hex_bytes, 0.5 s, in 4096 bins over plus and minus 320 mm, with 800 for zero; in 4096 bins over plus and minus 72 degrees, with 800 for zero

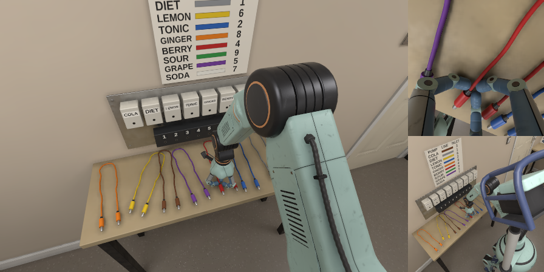R 70 695 436, 1 100 -2, 93 0 36, 12, tips 0 -18 133, 8 4 133, -13 7 133. Base. Camera 1515, 0 69 72, 100 0 0

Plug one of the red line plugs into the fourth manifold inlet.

800800800800800800F528008008007D87EC802800800800800800800
